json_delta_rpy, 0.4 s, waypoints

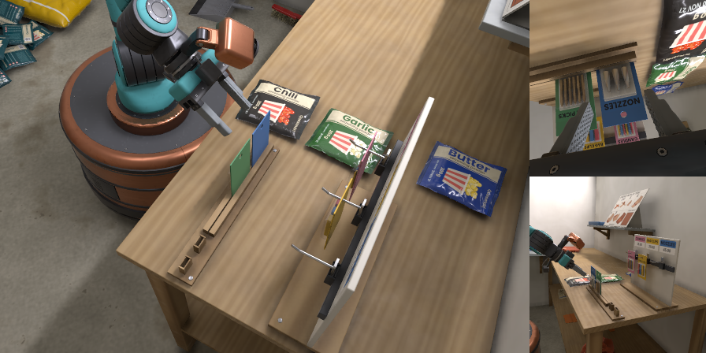R 522 207 104, 48 63 -61, -79 61 0, 66. Camera 1066 125 730, -53 15 -83, 17 98 7

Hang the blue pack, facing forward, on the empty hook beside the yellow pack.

{"arm": {"position": {"x": 24.3, "y": 32.5, "z": -30.2}}}
